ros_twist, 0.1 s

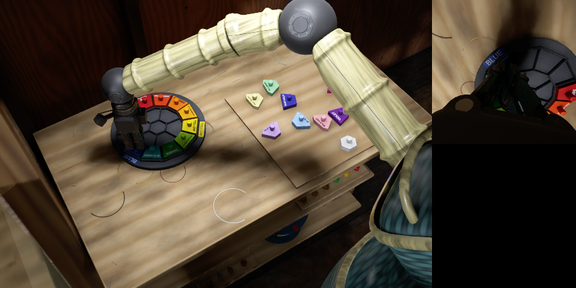R 850 83 60, 0 0 -100, 78 -62 0, 10. Base. Camera 37 391 1188, 47 -34 -81, -63 -78 -4

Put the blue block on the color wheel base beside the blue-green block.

twist: {linear: {x: -0.002, y: 0.008, z: -0.007}, angular: {x: 0.00, y: 0.00, z: 0.00}}
gripper: {position: 0.000}
cmd_vel: {linear: {x: 0.000, y: 0.000}, angular: {z: 0.00}}
